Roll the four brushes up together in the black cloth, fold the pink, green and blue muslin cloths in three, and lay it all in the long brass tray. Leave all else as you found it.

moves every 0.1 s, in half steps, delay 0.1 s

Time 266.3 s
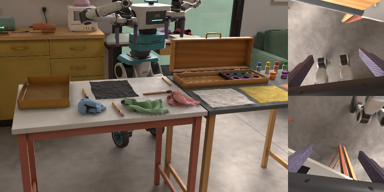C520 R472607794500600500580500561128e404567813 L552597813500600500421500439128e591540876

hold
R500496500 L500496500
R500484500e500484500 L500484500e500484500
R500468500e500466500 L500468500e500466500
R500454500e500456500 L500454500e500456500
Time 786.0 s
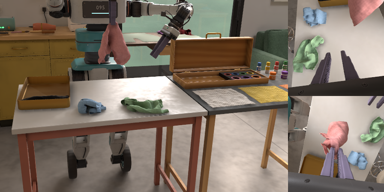C520 R459559686500600500542500409009e385503690 L512597674445582483471500596029e561545760

hold
hold
hold
hold
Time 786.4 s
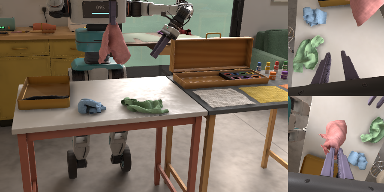C520 R459559686500600500542500409009e385503690 L512597674445582483471500596029e561545760

hold
hold
hold
hold
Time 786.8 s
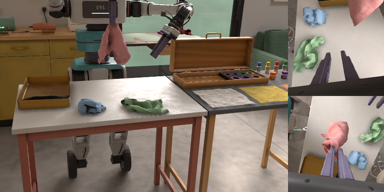C520 R459559686500600500542500409009e385503690 L512597674445582483471500596029e561545760

hold
hold
hold
hold
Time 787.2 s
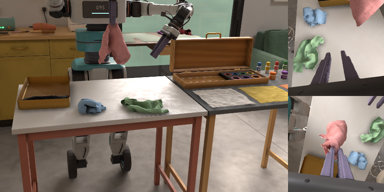C520 R459559686500600500542500409009e385503690 L512597674445582483471500596029e561545760

hold
hold
hold
hold
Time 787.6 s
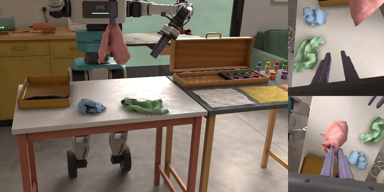C520 R459559686500600500542500409009e385503690 L512597674445582483471500596029e561545760

hold
hold
hold
hold
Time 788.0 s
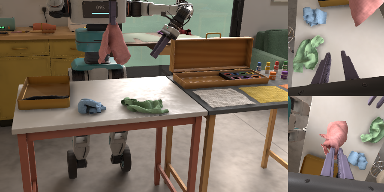C520 R459559686500600500542500409009e385503690 L512597674445582483471500596029e561545760

hold
hold
hold
hold
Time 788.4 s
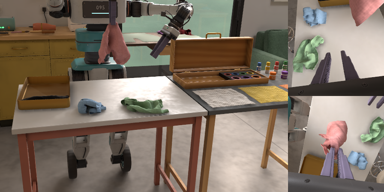C520 R459559686500600500542500409009e385503690 L512597674445582483471500596029e561545760

hold
hold
hold
R497498495500506500500 L494494500510488506500
R493496489500514500500 L487488497520478511500e497488495
